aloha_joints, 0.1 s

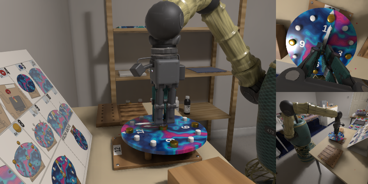R joints 144 2 48 85 -29 -73 57, 710 133 92, 0 -1 -100, -11 -99 1, 11. Torso joints 247. Camera 889 598 284, -23 -94 -25, -97 24 -2
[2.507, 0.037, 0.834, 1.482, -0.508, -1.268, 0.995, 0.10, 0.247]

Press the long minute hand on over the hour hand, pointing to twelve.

[2.500, 0.034, 0.828, 1.491, -0.511, -1.253, 0.996, 0.01, 0.247]
